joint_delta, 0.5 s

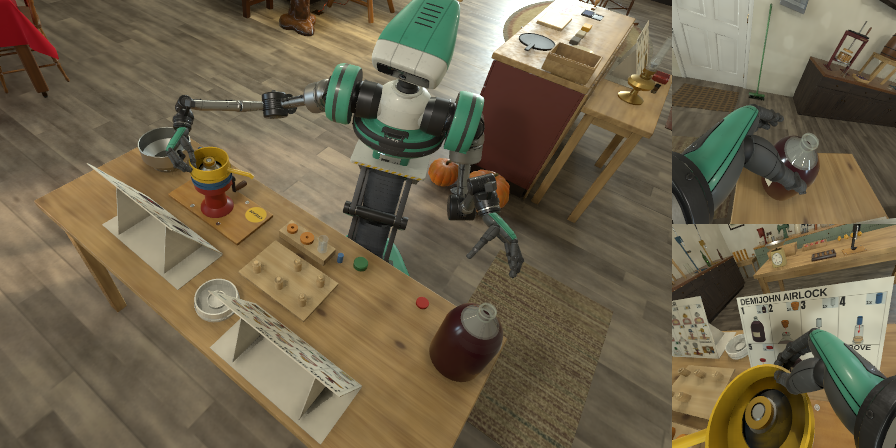R joints -19 55 56 73 101 -77 -1, 357 -626 237, 32 68 -66, 89 -45 -3, 0, tips 16 38 124, 24 54 125, 7 53 125, -10 43 56, -22 41 51. L joints 18 13 8 135 -14 -94 85, 498 353 341, 79 -14 -59, -17 -99 0, 96, tips 15 12 123, 21 -106 124, 4 -106 125, -13 -107 122, -28 -104 102. Torso joints 301. Base. Camera 1258 70 1182, -66 -13 -74, -29 95 9

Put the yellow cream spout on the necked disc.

R500500499500500500500516t500493500i500509500m500510500r500499502l500499504 B500500500
